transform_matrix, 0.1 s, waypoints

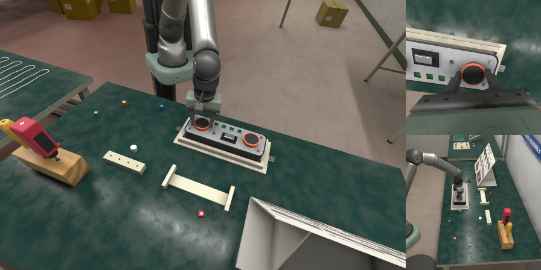R 542 -121 68, 0 0 -100, -61 -79 0, 57. Base. Camera 933 -393 550, -53 38 -76, 52 85 6
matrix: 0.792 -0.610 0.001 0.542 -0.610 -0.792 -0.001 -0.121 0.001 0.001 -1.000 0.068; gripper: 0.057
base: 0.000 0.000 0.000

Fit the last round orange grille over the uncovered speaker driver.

matrix: 0.792 -0.611 -0.004 0.542 -0.611 -0.792 -0.001 -0.121 -0.002 0.003 -1.000 0.068; gripper: 0.047
base: 0.000 0.000 0.001
